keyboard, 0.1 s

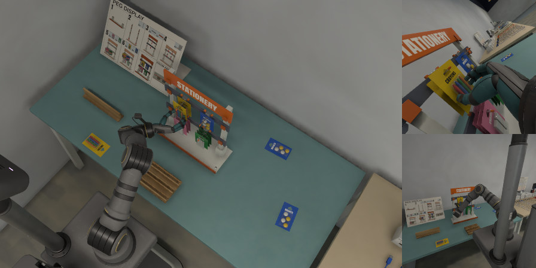R -35 1449 775, 60 0 80, 80 -1 -60, 35, tips 13 15 105, 20 63 105, 5 63 105. Base. Camera 2453, 3 90 43, 100 -4 0

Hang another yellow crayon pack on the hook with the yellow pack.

> d1 f1 w1 x15
